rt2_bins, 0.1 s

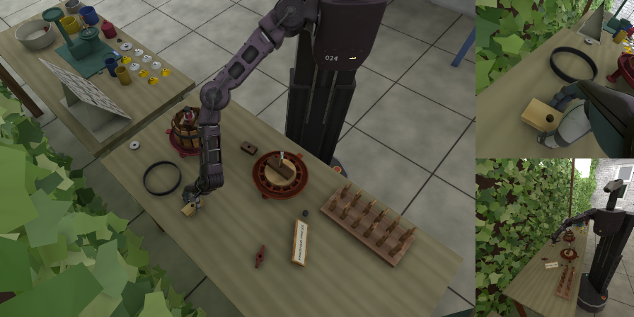R 441 -484 28, 36 -8 -93, -62 -77 -17, 44, tips 13 10 105, 20 66 105, 5 67 105, -8 33 55, -18 33 50. Base. Camera 916 -206 1082, -54 -10 -83, -9 99 -7

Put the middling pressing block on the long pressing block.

0 128 128 128 128 128 128 140 128 129 128 128 127 128 128 127 128 128 128 128 128 128 128 128 128 128
